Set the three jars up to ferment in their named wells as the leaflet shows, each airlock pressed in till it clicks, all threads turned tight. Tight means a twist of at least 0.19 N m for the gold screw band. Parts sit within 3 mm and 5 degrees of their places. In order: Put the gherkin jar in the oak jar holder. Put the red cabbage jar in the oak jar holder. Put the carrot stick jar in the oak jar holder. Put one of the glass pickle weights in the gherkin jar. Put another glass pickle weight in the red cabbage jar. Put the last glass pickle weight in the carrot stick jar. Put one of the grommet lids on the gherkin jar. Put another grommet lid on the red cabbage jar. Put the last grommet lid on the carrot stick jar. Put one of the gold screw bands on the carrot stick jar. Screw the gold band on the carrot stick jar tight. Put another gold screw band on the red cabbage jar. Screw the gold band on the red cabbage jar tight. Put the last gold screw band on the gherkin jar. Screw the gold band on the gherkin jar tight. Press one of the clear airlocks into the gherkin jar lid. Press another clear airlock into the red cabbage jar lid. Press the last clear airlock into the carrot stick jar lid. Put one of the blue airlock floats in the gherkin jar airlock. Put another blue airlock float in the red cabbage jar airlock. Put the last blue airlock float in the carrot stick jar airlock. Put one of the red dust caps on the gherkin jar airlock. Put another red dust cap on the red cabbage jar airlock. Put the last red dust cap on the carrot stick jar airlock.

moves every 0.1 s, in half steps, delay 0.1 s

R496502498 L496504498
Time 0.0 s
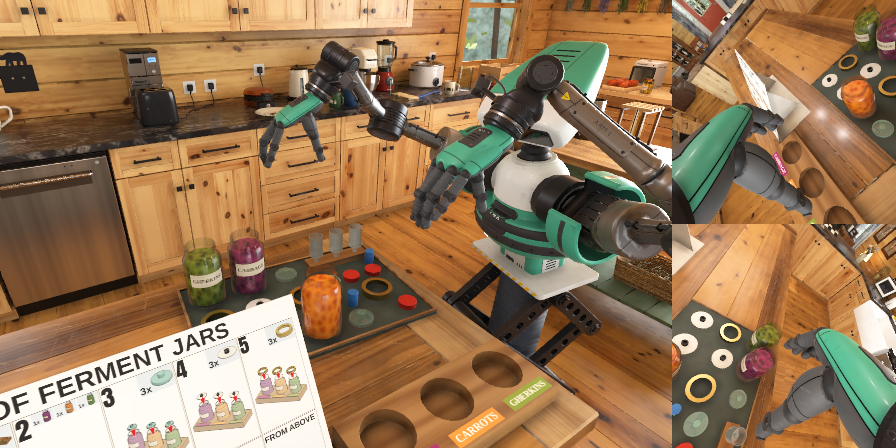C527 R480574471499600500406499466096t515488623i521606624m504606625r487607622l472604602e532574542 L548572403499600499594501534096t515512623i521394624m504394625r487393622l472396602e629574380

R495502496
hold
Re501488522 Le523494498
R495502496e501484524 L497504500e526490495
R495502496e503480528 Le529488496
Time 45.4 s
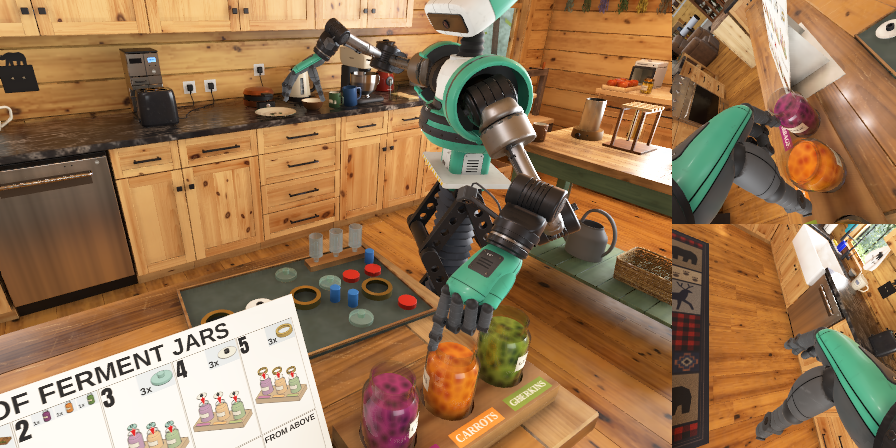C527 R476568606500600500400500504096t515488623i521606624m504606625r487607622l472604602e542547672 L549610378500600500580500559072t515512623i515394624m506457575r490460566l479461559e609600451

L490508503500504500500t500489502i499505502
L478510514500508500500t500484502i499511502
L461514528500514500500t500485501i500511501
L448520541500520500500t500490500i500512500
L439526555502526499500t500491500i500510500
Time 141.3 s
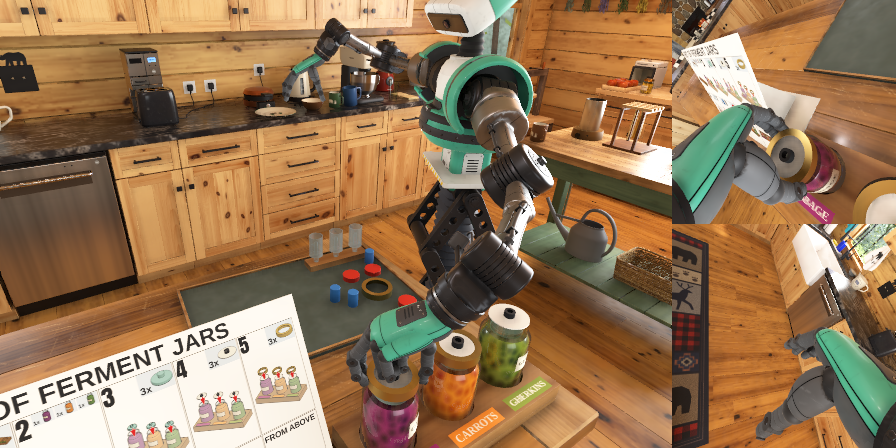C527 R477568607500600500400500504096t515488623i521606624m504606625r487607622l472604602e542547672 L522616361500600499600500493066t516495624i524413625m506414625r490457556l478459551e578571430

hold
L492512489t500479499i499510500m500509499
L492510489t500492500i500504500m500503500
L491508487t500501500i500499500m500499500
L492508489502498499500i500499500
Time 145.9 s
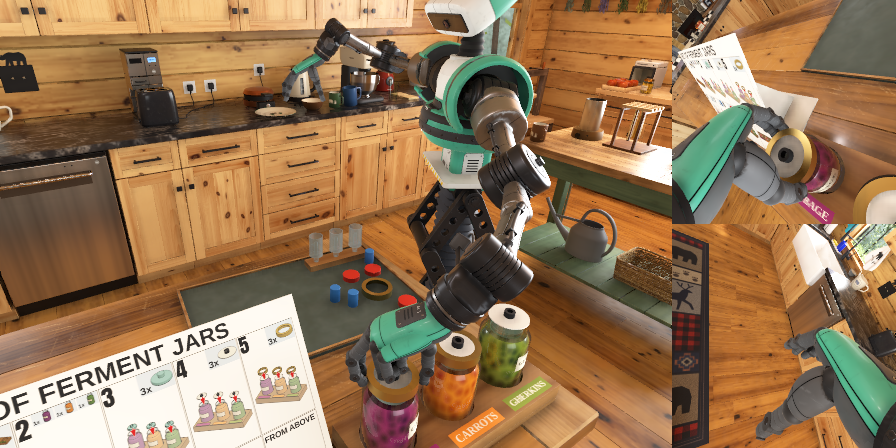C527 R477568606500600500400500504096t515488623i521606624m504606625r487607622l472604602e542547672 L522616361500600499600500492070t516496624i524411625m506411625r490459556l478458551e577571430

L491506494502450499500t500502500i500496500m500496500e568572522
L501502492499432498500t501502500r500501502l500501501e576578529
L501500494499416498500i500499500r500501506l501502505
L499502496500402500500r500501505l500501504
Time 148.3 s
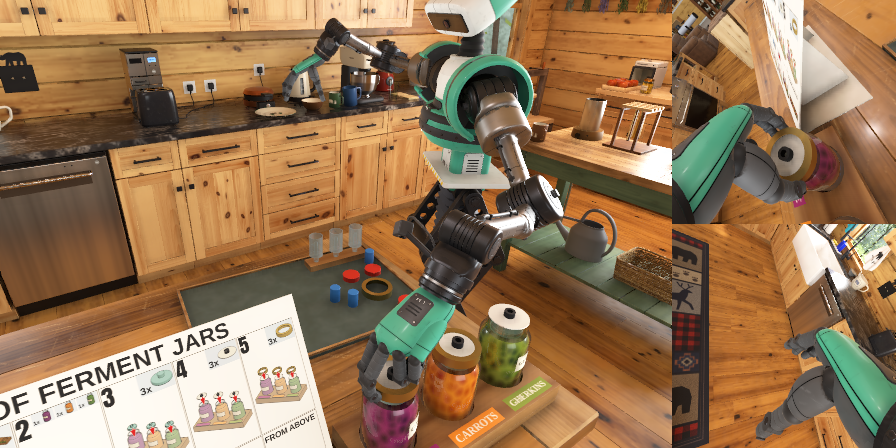C527 R477568606500600500400500504096t515488623i521606624m504606625r487607622l472604602e542547672 L523616361501600500585499552066t516493625i524411625m506412625r490460561l479460555e590587436

L487512492501582502500
L487514489501572502500t499475497m500512498r500499497l500499498
L492512489501552502500
hold
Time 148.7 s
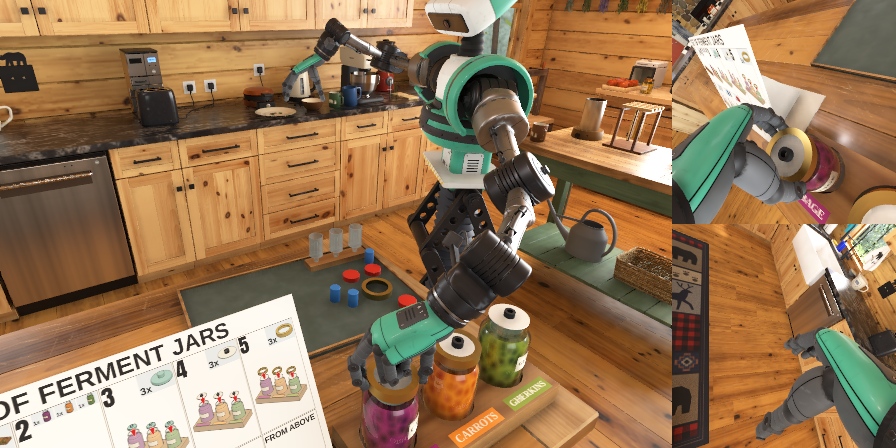C527 R477568607500600500400500504096t515488623i521606624m504606625r487607622l472604602e542547672 L523616360499600499600501495066t516493624i524412625m506413625r490459557l479459552e577572430

L491510487502506499500r500499499l500499499
hold
hold
Lt500476498i499511500m500511499r499499499l500500499
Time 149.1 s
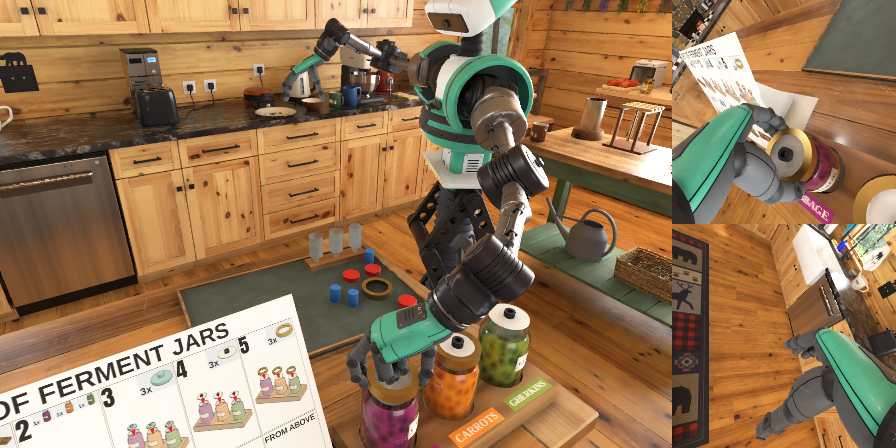C527 R477568606500600500400500504096t515488623i521606624m504606625r487607622l472604602e542547672 L523616360500600499600500492066t515493624i524412625m506413625r490458556l478458551e576571430

Lt500488500i499505500m500505500r500499500
L492508489t500501500i500499500m501500500r500501500l500500501
Lm500499500r500501501l500500501
L490508490502496499500t500501500i500498500m500498500
L490506493503474500500t500501500i500498500m500498500e542544509
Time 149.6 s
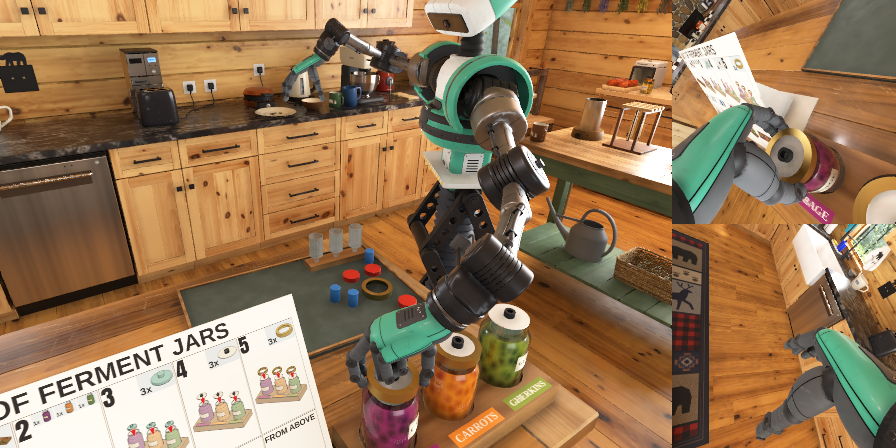C527 R476568606500600500400500504096t515488623i521606624m504606625r487607622l472604602e542547672 L522616361500600499600500492070t515496624i524411625m506411625r490459557l478458552e576571430

L492506493502450499500t500502500i500496500m500497500e561570522
L500504493502432499500t501502500i500497500m500497500r500500502l500500501
L501502494502416499500r500499504l501503503
L499504496500402500500i499500500r500501505l501501503
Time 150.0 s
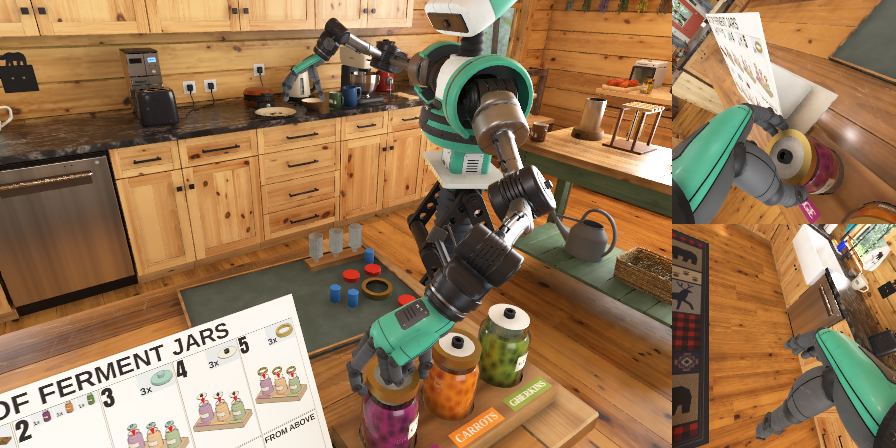C527 R476568606500600500400500504096t515488623i521606624m504606625r487607622l472604602e542547672 L522616361500600500596500529077t515500624i524407625m506408625r490459558l478459553e584581433

L496504498499394498500t500499500r500501503
L492504499499392498500t500499500m501500500r500500502l500500502
L490506500500390500500r500500502
L489508498500392500500r500500502l500500502
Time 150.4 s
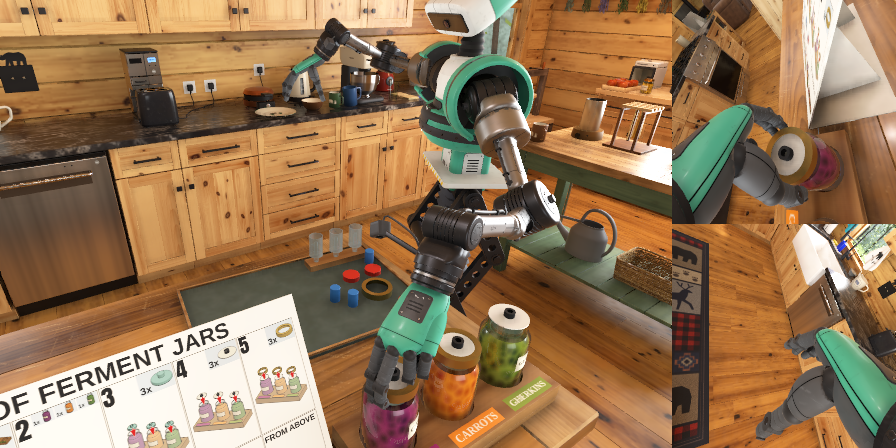C527 R477568606500600500400500504096t515488623i521606624m504606625r487607622l472604602e542547672 L523616361500600500541500591077t515499624i523407625m506408625r490459563l478460556e589591439

L490506497500424500500r500500502
Lr500500502l500500502
L493506498500494497500
hold
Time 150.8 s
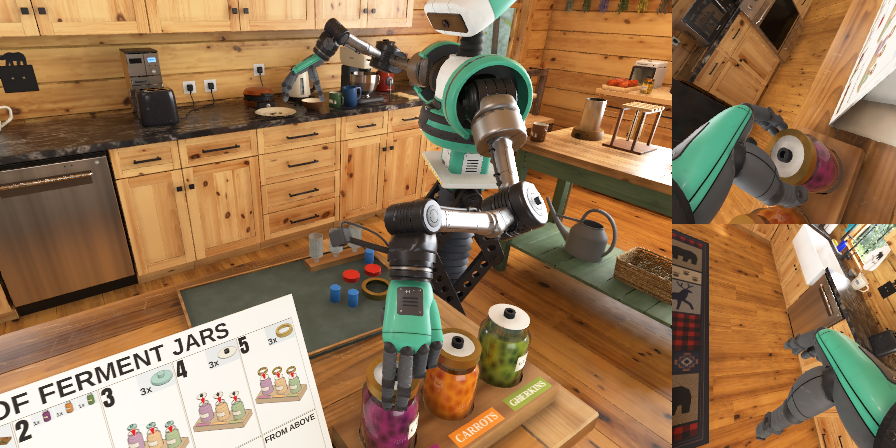C527 R476568606500600500400500504096t515488623i521606624m504606625r487607622l472604602e542547672 L522616361499600500509501600077t515499624i523407625m507408625r490459565l478460558e585591439

Ll501500501
Lt500497500i500501500m500501500l501501501
L491506494t500493500i500505500m500505500
L492508493
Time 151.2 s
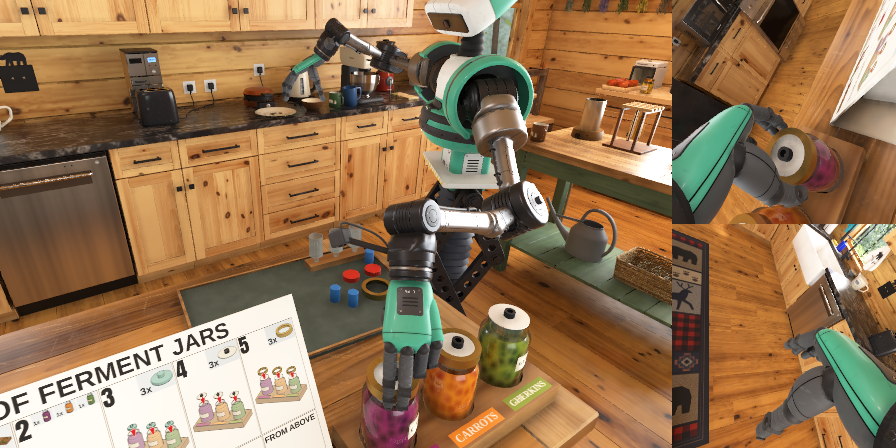C527 R477568606500600500400500504096t515488623i521606624m504606625r487607622l472604602e542547672 L523616361500600500509500600075t515498624i523408625m507408625r490459566l479461559e584591438

L494510495t500494500i500505500m500505500
L494510495503502500500t500499500i500505500m499500500
L495510496503536500500t500492500i500503500m500503499
L495510496503578500500t500483500i500506500m500507499r500500497l500499498
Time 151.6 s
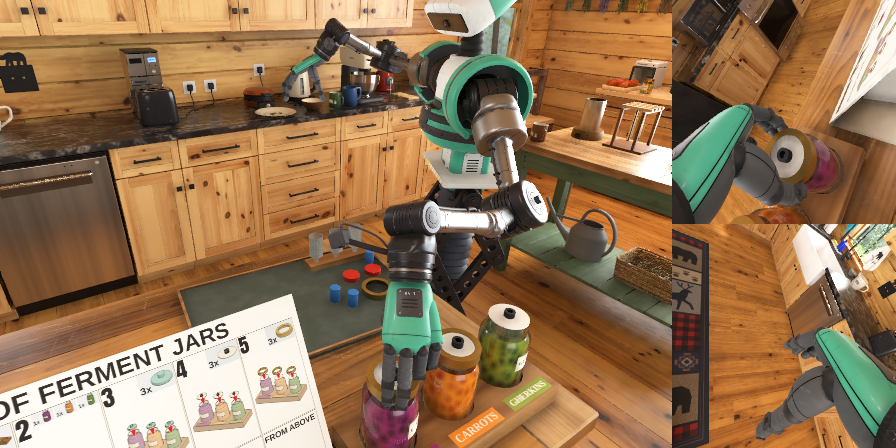C527 R477568606500600500400500504096t515488623i521606624m504606625r487607622l472604602e542547672 L522616361500600500511500599069t515496624i524412625m506411625r490459566l479461559e584591438

L496508495500602500500t501474498i499510500m500511498l501500497
L495506494500610500500t500475498i499511500m500512499r500500497l501500497
L495508494500612503500t500474498i499513500m500513499r500500497l501500498
L494508492500610503500r500500497l500500498
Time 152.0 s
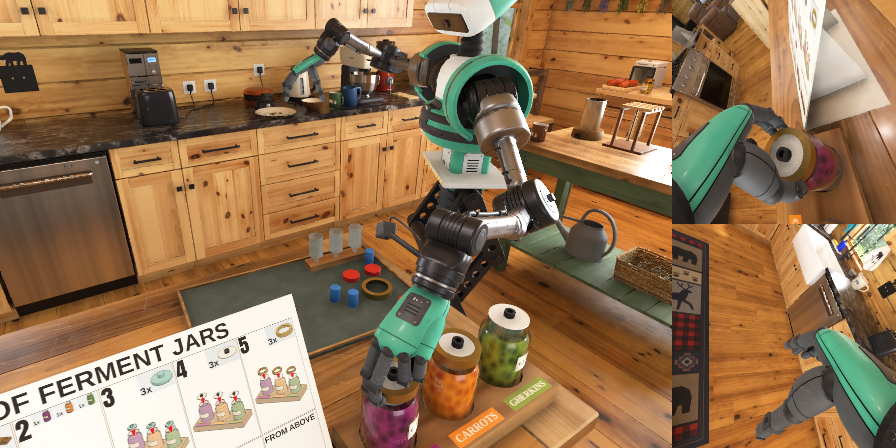C527 R477568607500600500400500504096t515488623i521606624m504606625r487607622l472604602e542547672 L523617361501600500580499560066t517493624i524412625m506412625r490460562l479461556e589588437

L491508492500598503500t499475497r500500497l500500498
L487510489501582502500r500500497l500500498
L486512488501570502500
L491510487500552503500t498475497m500513498r500499498l500499498
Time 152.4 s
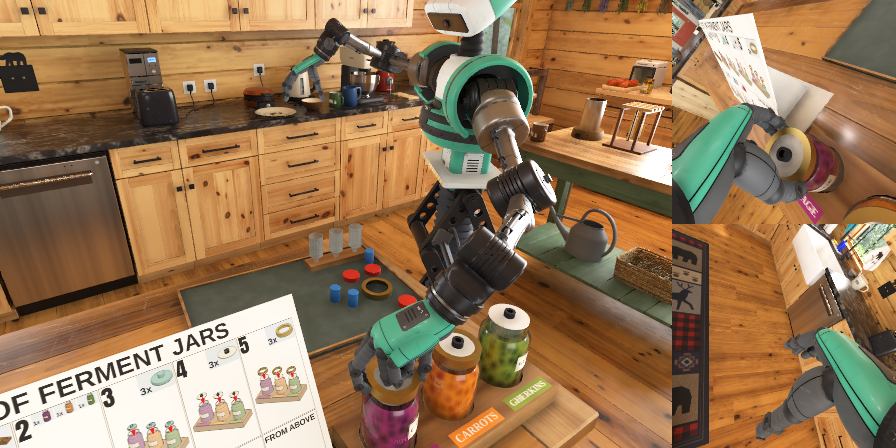C527 R477568607500600500400500504096t515488623i521606624m504606625r487607622l472604602e542547672 L522617360501600500600499504066t517493624i524413625m506412625r491460559l479461554e579575431

L492508486500528503500
hold
Lr499499499l500499499
hold
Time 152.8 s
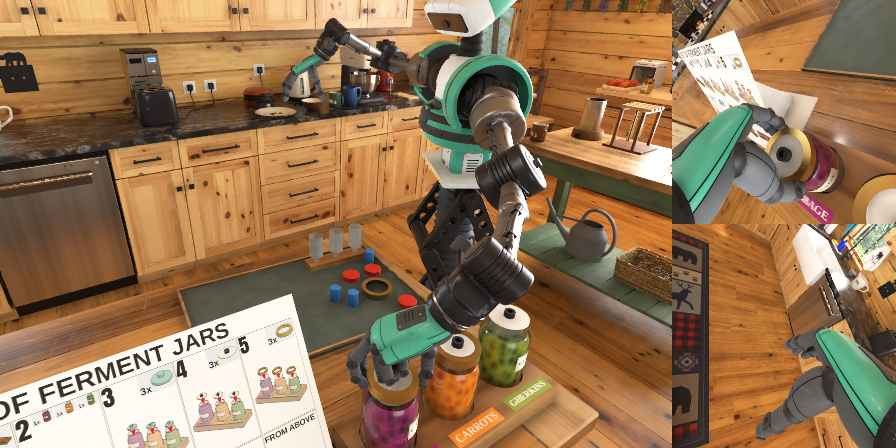C527 R477568606500600500400500504096t515488623i521606624m504606625r487607622l472604602e542547672 L523617360500600499600500492066t516493624i524413625m507412625r490458557l478459552e575571430

Lt499487499i499506500m500506499
L491506487t501500500i500501500m500501500r501501501l500501501
L491504487t500501500i500499500m500499500
Lt500501500i500498500m500498500
L490504490502486499500t500501500i500498500m500498500
